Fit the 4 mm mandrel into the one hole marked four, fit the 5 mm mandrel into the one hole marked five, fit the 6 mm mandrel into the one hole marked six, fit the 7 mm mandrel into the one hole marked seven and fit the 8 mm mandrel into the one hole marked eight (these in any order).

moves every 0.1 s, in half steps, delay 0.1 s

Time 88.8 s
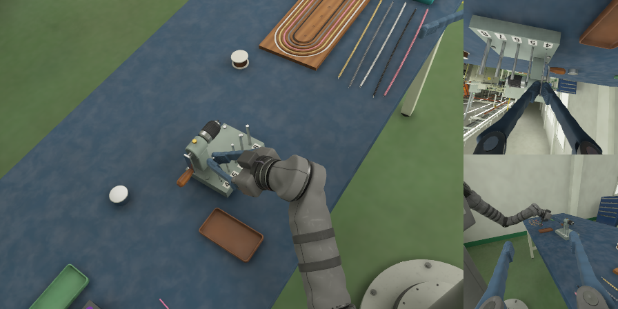C556 R598672418419507442442490581124e703708405 L467701377428547551442500418002e533698267

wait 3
L500500498
L503500496
L505502497
L505504497
L502506498
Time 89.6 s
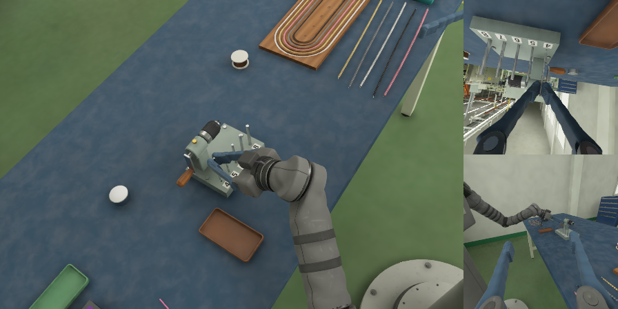C556 R598672418419507442442490581124e703708405 L468701377428547551442500419002e533698266

L502506498
L500508500
L500508500
L500508500
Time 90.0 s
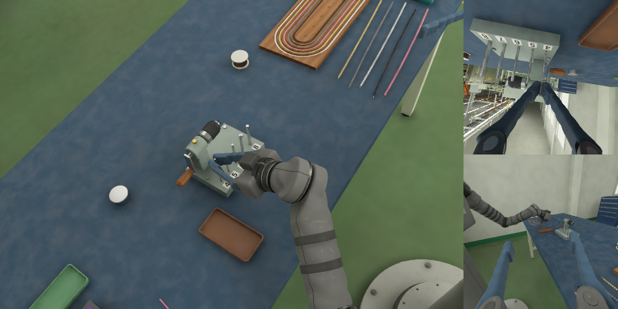C556 R598672418419507442442490581124e703708405 L468702376428547551442500418002e533698266

L500508500
L500510500
L500512500
L500514500
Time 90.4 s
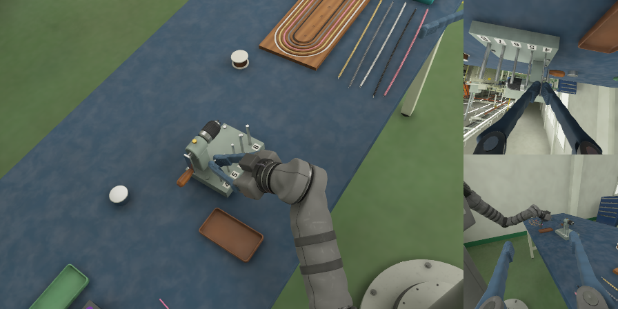C556 R598672418419507442442490581124e703708405 L468703376428547551442500418002e534698266

L500514500
L500514500
L500514500
L500516500
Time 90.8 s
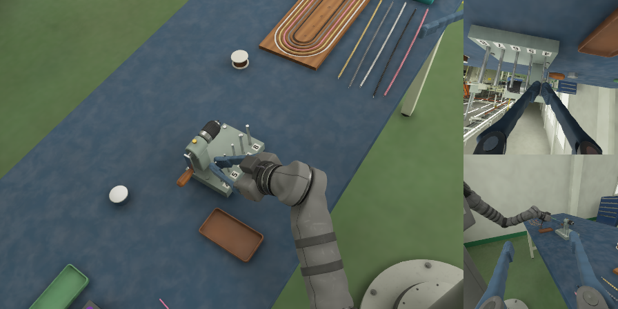C556 R598672418419507442442490581124e703708405 L468706376428547551442500419002e534699266

L500516500
L500514500
hold
hold
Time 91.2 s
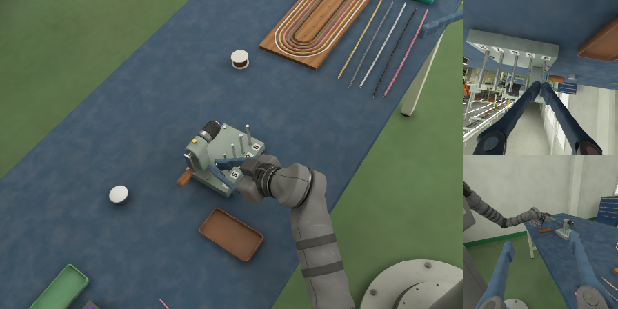C556 R598672418419507442442490581124e703708405 L468708376428547551442500419002e535699265

hold
L500504500498500500510
L500504500498500500507
hold
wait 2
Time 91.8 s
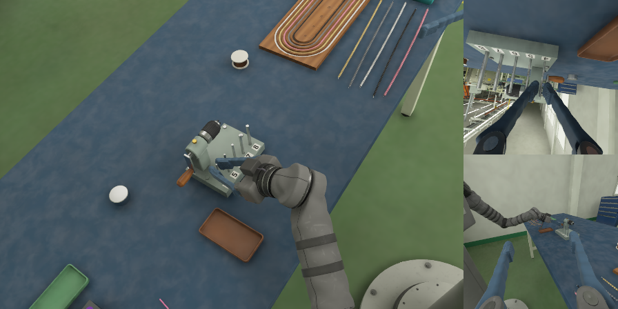C556 R598672418419507442442490581124e703708405 L468708376428547551442500419015e535699265

hold
L502498498
L514488490
L527476480500500500504
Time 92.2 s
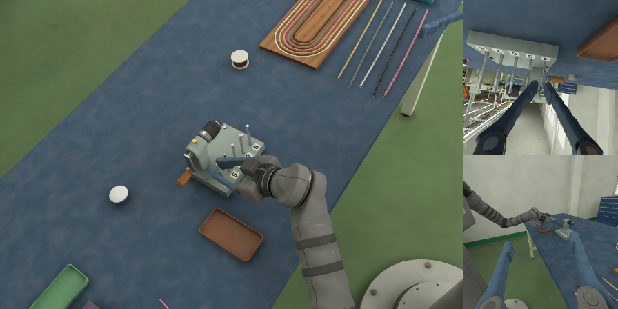C556 R598672418419507442442490581124e703708405 L468708376428547551442500419013e535699265

L548460465e509502471
L562446455500500500540e510502465
L573434447500500500540e512502463
L580428444500498500540e515506468
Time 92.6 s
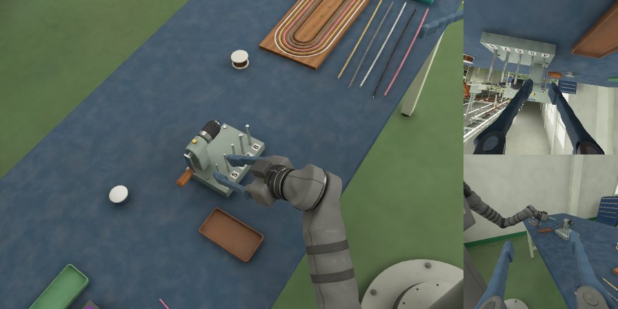C556 R598672418419507442442490581124e703708405 L475702371428547551442500419049e536700262

L580424444500498500526
L575428445
L562438453
L550452463
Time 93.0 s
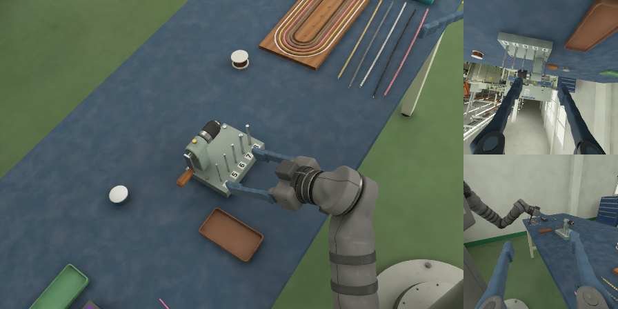C556 R598672418419507442442490581124e703708405 L487691363428547551442500418081e539701257

L532468477
hold
hold
hold
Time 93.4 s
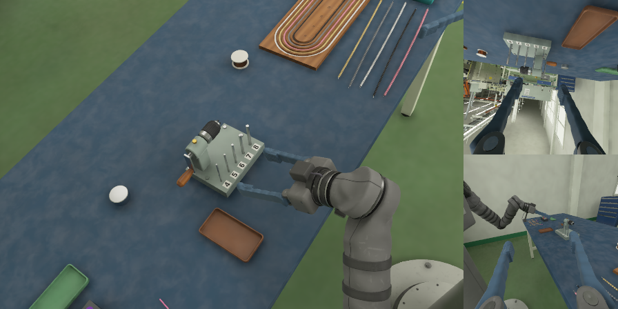C556 R598672418419507442442490581124e703708405 L492686359428547551442500418081e540702257

hold
hold
hold
hold
